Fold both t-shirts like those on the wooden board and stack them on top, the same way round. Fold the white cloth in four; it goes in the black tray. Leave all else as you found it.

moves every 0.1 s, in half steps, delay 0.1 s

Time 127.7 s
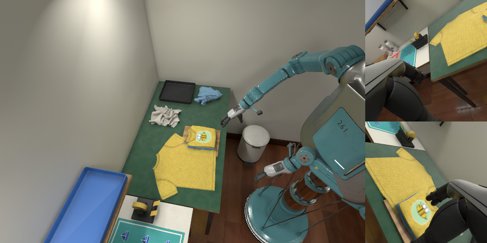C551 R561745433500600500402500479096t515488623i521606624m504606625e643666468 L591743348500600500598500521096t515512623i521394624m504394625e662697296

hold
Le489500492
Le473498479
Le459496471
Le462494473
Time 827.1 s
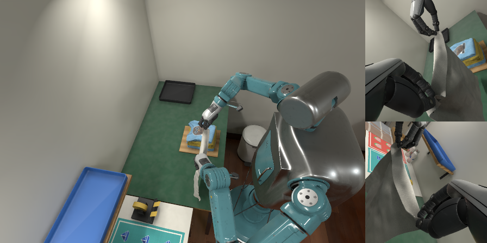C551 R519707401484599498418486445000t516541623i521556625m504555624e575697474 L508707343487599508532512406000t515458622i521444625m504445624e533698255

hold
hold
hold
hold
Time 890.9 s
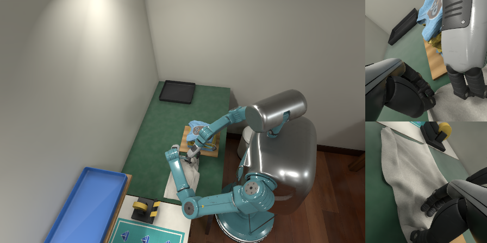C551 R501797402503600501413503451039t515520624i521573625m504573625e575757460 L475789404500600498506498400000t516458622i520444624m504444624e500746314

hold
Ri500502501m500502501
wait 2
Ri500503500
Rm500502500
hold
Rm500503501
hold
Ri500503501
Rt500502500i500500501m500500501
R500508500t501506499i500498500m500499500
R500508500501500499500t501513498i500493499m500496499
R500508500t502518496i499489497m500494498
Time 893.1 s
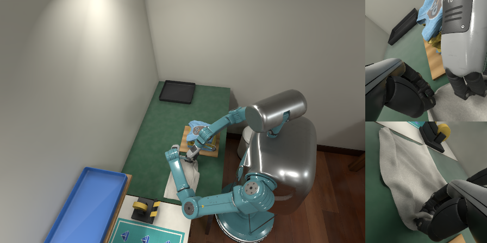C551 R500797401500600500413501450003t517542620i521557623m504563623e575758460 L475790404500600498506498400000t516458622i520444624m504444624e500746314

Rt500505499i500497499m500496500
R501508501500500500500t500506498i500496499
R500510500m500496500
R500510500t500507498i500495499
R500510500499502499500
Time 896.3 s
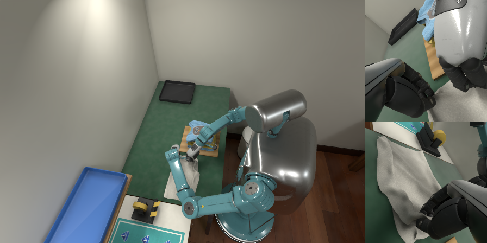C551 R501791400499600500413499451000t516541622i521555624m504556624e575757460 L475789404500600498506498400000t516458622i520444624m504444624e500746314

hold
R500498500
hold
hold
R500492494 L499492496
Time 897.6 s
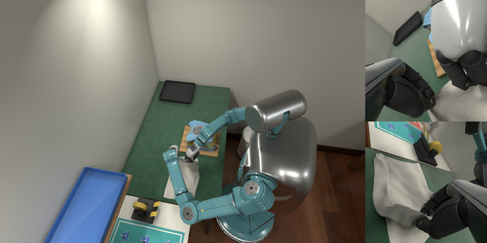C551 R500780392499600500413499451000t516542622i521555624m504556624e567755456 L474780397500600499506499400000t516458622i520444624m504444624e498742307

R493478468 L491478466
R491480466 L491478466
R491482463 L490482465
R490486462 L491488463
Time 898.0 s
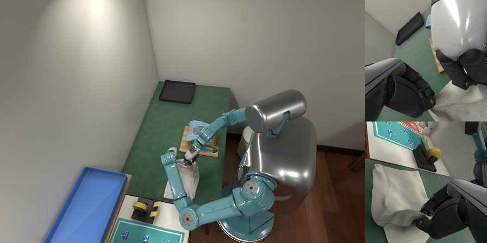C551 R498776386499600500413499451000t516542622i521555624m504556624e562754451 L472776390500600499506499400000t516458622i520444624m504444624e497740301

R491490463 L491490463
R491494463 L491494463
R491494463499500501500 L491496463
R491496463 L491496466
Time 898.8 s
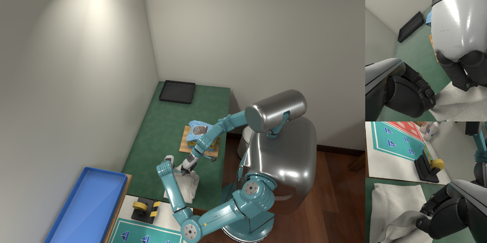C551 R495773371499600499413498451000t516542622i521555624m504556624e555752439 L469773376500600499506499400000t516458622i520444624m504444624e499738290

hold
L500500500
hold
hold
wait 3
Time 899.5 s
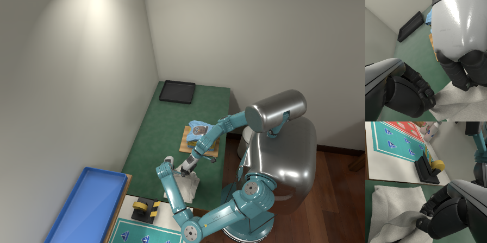C551 R494773370498600499413498451000t516542622i521555624m504556624e555752438 L468773374500600498506498400000t516458622i520444624m504444624e499738289

R497500492e492490500 L499502493
R496502484e484484499 L496504484
R493506476e480480494 L493506476
R491510472e479478493 L493508470
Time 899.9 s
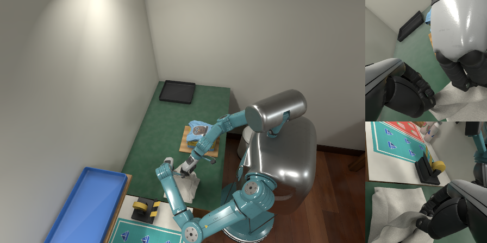C551 R494773368498600499413498451000t516542622i521555624m504556624e553750438 L468773372500600498506499400000t516458622i520444624m504444624e499738288

R491512469e477474492 L493510470
R493512470500500500500e477474492 L493514470
R493514473e479474490 L493514473
R491516475e480476492 L494516475
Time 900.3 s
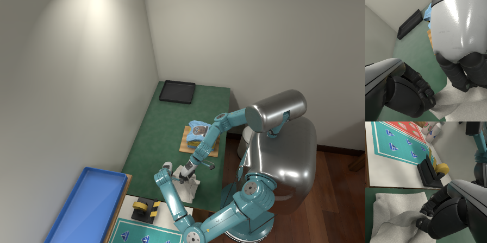C551 R492776361499600500413499451000t516542622i521555624m504556624e549745436 L466776366500600499506499400000t516458622i520444624m504444624e501737283

R493516476e482476490 L496518476
R494520477e484478490 L494520477
R493522479499500499500e486480489 L496522479
R493526479e486480489 L496526482
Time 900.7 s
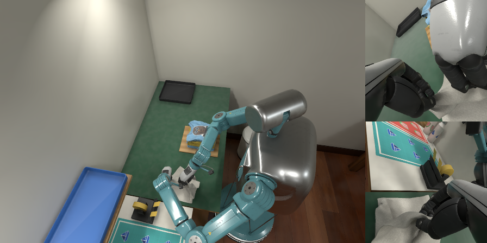C551 R491779356499600500413499451000t516542622i521555624m504556624e545740434 L465779361500600498506498400000t516458622i520444624m504444624e503737279

R493526482500500500500e487482487 L497528483
R496528484e494494486 L496528484
R497528486 L496528487
R497530489 L497530489
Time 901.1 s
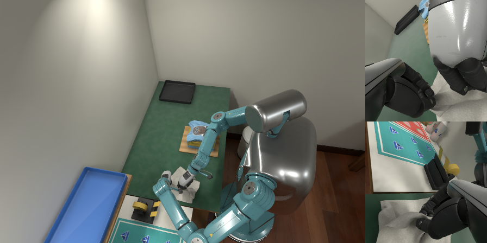C551 R489785353499600500413499451000t516542622i521555624m504556624e543737432 L464785358500600499506499400000t516458622i520444624m504444624e505738277

R497526492 L499528490
R497524492 L499524493
R500520494 L499520496
R500516497 L499516499
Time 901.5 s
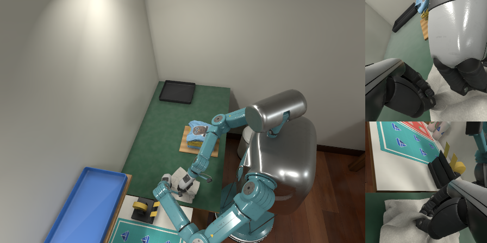C551 R489791351499600500413499451000t516542622i521555624m504556624e544739429 L464791356500600498506499400000t516458622i520444624m504444624e507740277

R499508499
L500502500
R500500500
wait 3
R503500500t501512496
R503498500500502500500t500507497i500494498m500498499 L500498497497500500500t501494498i500506498m500501499
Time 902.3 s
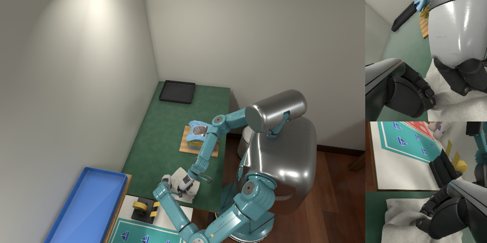C551 R489792350499600500413499451000t516542622i521555624m504556624e544740428 L464792356500600498506498400000t516458622i520444624m504444624e507741277

Rt499498500i500501500m500502500 Lt500503501i501500500m500498501
R501498499500502500500t499492502i500504501m500504501 Lt500508502i501496501m500496501
Rt499491502i500506501m500505501 L500500500499500499500t499510502i501494501m500495501
R503500500t499491502i500506501m500505501 Lt499509502i500493501m500495501
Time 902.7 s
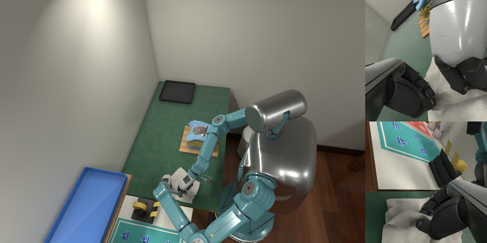C551 R489792350499600500412499452003t516539623i521557624m504558624e544740428 L464792356500600497506497400002t516461623i521444624m504443625e507740277

R503500500500502500500t500495501 L501498499t500505501i500497501
R503498500t500496500i500503500m500504500 L500498497497500500500t500504500i500497500m500496500
Rt500498500m500502500 Lt500502500m500498500
R501498499500502500500t500496500i500504500m500504500 Lt500504500i500496500m500496500
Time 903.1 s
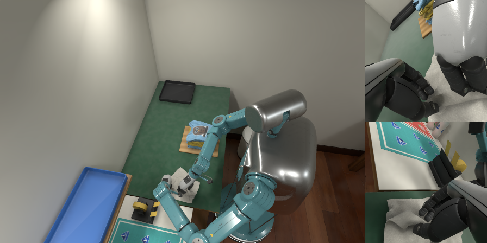C551 R490792350499600500412499453017t515531625i521563625m504563625e544741428 L464792355500600496506496400016t515469625i521438626m504437625e506740277

Ri500503500 L501500499i500497500
R503500500m500502500
hold
hold
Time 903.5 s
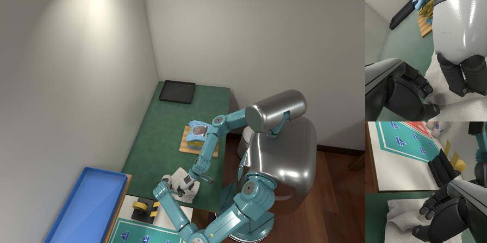C551 R490791350499600499411499454024t515528625i521566625m504566625e544741428 L464792355500600495506495400023t515472625i521434625m504434625e506740277

hold
hold
R500488500499502501500 L499488499
R501474501499504501500 L497474497
R504462501500506500500 L496462496
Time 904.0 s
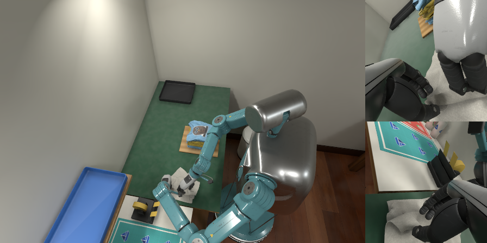C551 R490790350498600499411498454024t515527625i521566625m504566625e544741428 L464790355500600495506495400024t515473625i521434625m504433625e506740277

R506460503500508500500 L496456496501498501500
R509458506500512500500 L496456499503496500500
R511460511501518499500e492484506 L497460500503494500500
R513464518501520499500e487476513 L499462501503492500500
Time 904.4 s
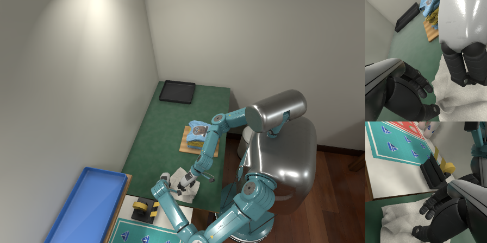C551 R492781351498600499408498461024t515527625i521566625m504566625e543739429 L463781354500600497508497400024t515473625i521434625m504433625e505737275

R516468524501520499500e486470520 L500464503503492500500
R517474528501518499500e493478521 L500470506503492500500
R519478527500516497500e499490518 L500476506503492500500
R514484523500514497500 L500482506503494500500
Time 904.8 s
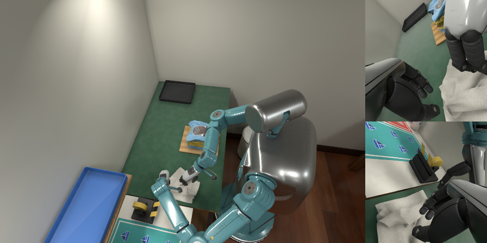C551 R495775356499600500403499474024t515527625i521566625m504566625e541734433 L463774355500600499514499401024t515473625i521434625m504433625e505734274

R511490517501510499500 L500488503
R506496511 L500494503500498500500
hold
R500500500
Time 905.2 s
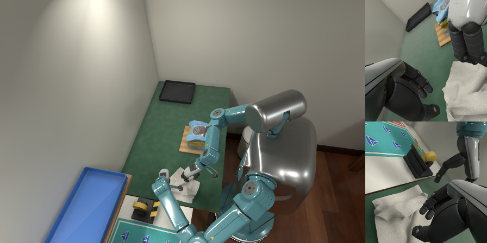C551 R497773360500600500402500480024t515527625i521566625m504566625e542734435 L463772356500600499517499401024t515473625i521434625m504433625e505734274

hold
hold
R501500507500502500500 L504500499500492500500t500502500i500498500m500499500
R503500517 L508502500500484500500m500498500
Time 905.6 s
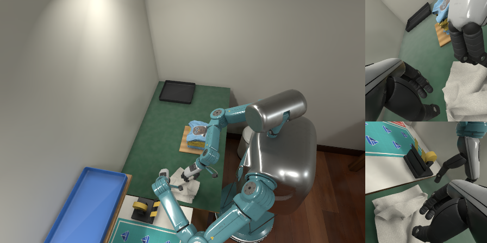C551 R497773360500600500402500480024t515527625i521566625m504566625e542734435 L463772356500600499517499401024t515473625i521434625m504433625e505734274

R506500525500504500500 L514504500500476500500t500504500i500496500m500496500
R506500531500506500500 L517506500500470500500t500502500i500498500m500498500
R506500534500506500500 L518508501500466500500t500505500i500495500m500495500
R506500537500506500500 L518508501500464500500t500502500i500498500m500498500e513500482
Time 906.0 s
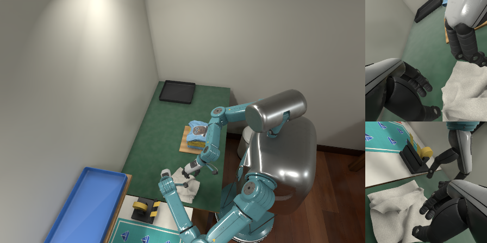C551 R498773365500600500401500484024t515527625i521566625m504566625e543734439 L466773356500600499535499406030t515476624i521430625m504430626e507734271

R506500537500506500500 L518508501500466500500t500507500i500494500m500494500
R507500535500506500500 L517510500500466500500t501502500i500499500m500499500
R507500535501506499500 L517512500500466500500t501507500i500494500m500494500
R509500537501506499500 L517512500501466501500t500501500i500499500m500499500
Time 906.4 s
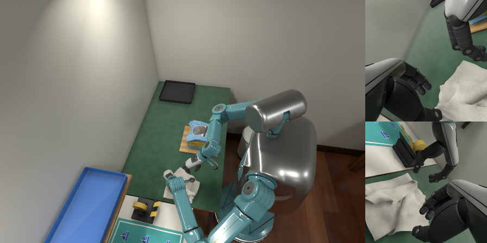C551 R499773373499600500401499488024t515527625i521566625m504566625e545735445 L470775356500600499558499418040t515481624i521426625m504426626e509735269

R507500538e512496534 L517510500501466501500t500507500i500493500m500493500
R506502537500504500500e512494534 L517512500500466500500t500501500i500498500m500498500
R506502537500504500500 L516514501500466500500t500507500i500493500m500493500
R506500537500504500500 L516514501500466500500t500501500i500499500m500499500
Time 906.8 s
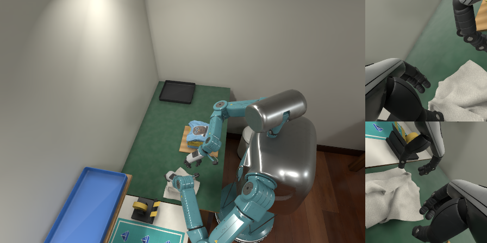C551 R501773381500600500400500491024t515527625i521566625m504566625e548735452 L473777356500600500576500435049t515485625i521421625m504421626e511739270

R504500538500504500500 L517516500500466500500t500507500i500494500m500494500
R504502538500504500500 L514516500500466500500t500502500i500499500m500499500
R504502538499504499500 L514520500500466500500t500507500i500493500m500493500
R504502538500504500500 L516520501500466500500t500502500i500498500m500498500
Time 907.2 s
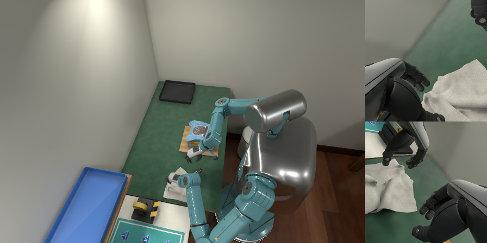C551 R502773389500600500400500494024t515527625i521566625m504566625e551735458 L476781356500600500590500456059t515490625i521416625m504416626e513745273

R504502538501504499500 L514520500500468500500t500507500i500493500m500493500
R504502533501504499500 L511518500500472500500t500503500i500498500m500498500
R503502525 L508514500499478499500t500506500i500494500m500494500
R502502518500502500500 L507510501499484499500
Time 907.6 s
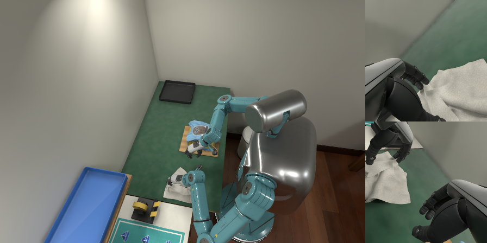C551 R503774396500600500400500497024t515527625i521566625m504566625e555735464 L479785356500600501597500477070t515496625i521411626m504411626e516751278

L503506500
hold
hold
R500500500
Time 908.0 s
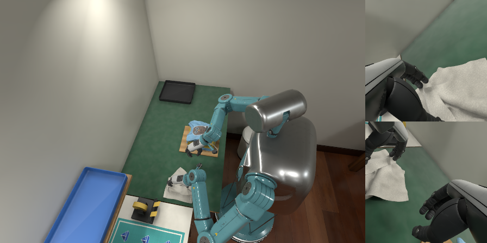C551 R503774398500600500400500497024t515527625i521566625m504566625e556735466 L480786356500600500598500482077t515499625i521407626m504407626e516753280

hold
L500502500
L501506501
L503512500
L503518500499500501500
L501520501
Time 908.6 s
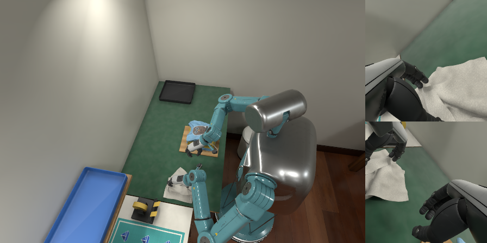C551 R503774398500600500400500497024t515527625i521566625m504566625e556735466 L480787356500600500598500482077t515499625i521407626m504407626e517753280

L501522501
L500520500
L500518497
L500514497
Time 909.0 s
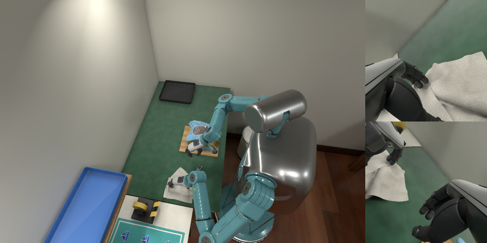C551 R503774398500600500400500497024t515527625i521566625m504566625e556735466 L480791356500600499598500482077t515499625i521407626m504407626e518755280

L500512497
L499508499
hold
hold
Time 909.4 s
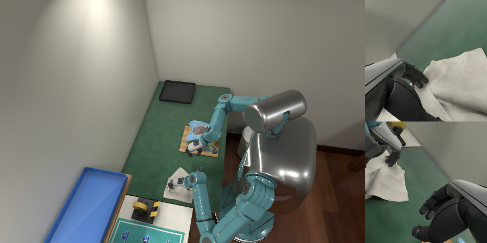C551 R503774398500600500400500497024t515527625i521566625m504566625e556735466 L480794356500600499598500482077t515499625i521407626m504407626e519755280

hold
L499500496
L499500490
L497500486
L497500483e498486482
